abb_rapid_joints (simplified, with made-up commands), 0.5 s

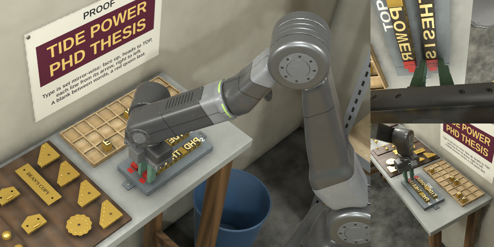R joints -26 34 92 0 54 -55, 503 141 34, 0 0 -100, -99 16 0, 20. Torso joints 407. Camera -40 883 1149, 37 -60 -71, -80 -59 8
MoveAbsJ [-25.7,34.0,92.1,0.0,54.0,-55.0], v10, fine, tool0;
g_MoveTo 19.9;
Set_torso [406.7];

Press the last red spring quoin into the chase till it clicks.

MoveAbsJ [-25.7,35.3,92.7,0.0,52.2,-55.0], v20, fine, tool0;
g_MoveTo 0.0;
